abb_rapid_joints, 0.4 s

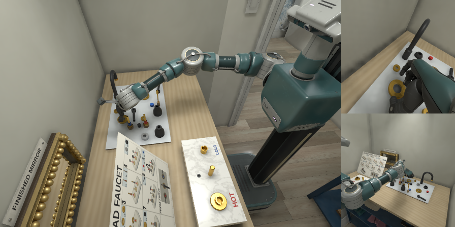R joints 95 12 -114 45 70 -80 123, 770 -172 55, 27 5 -96, 18 -98 0, 37, tips 15 11 112, 15 82 114, 6 44 74, -10 40 66, -21 39 60. Torso joints 577. Base. Camera 566 456 717, -7 -67 -74, -99 12 -2
MoveAbsJ [95.4,12.1,-114.2,44.7,69.8,-79.8,122.9], vmax, fine, tool0;
g_MoveTo 37.3;
Set_thumb [15.4,10.8,112.4];
Set_index [15.1,82.4,113.8];
Set_middle [6.2,43.9,74.0];
Set_ring [-9.8,40.4,65.8];
Set_little [-21.1,39.5,59.5];
Set_torso [577.4];
Set_base [0.0,0.0,0.0];

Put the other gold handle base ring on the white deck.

MoveAbsJ [94.7,12.0,-114.2,44.6,69.4,-79.3,123.3], vmax, fine, tool0;
g_MoveTo 37.5;
Set_thumb [15.3,10.6,112.4];
Set_index [15.1,82.3,113.9];
Set_middle [6.2,43.9,74.1];
Set_ring [-9.8,40.3,65.4];
Set_little [-20.8,39.5,59.7];
